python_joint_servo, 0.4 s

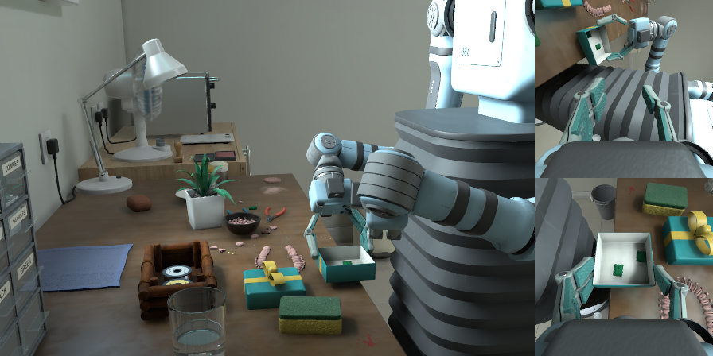R joints 0 3 102 49 -99 -82, 306 -66 43, -1 70 -71, 100 1 0, 90. L joints 9 23 103 95 -108 15, 282 116 182, -26 -88 -41, -12 -39 91, 60. Torso joints 368. Camera 534 895 430, -9 -97 -24, -99 10 -2
right.servo_j([0.002, 0.059, 1.784, 0.852, -1.720, -1.423])
right.gripper.move(0.090)
left.servo_j([0.159, 0.407, 1.796, 1.662, -1.886, 0.264])
left.gripper.move(0.060)
torso.move(0.368)

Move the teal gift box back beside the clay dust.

right.servo_j([0.008, 0.062, 1.812, 0.862, -1.743, -1.396])
right.gripper.move(0.089)
